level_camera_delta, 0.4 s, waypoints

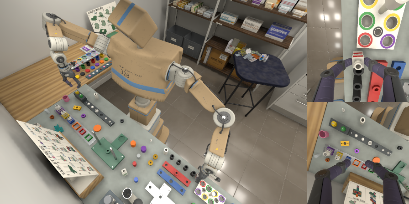R -499 780 708, 0 100 0, 97 0 -24, 32, tips 0 -25 146, 0 24 146. L 324 1030 211, 0 100 0, -55 0 -83, 21, tips 0 20 145, 0 -18 146. Base. Camera 1081, 3 80 60, 100 -4 0

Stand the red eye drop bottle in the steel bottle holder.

R500500500500500500499t500500500i500500500 L472434518500500500485t500490497i500513495 B500500500
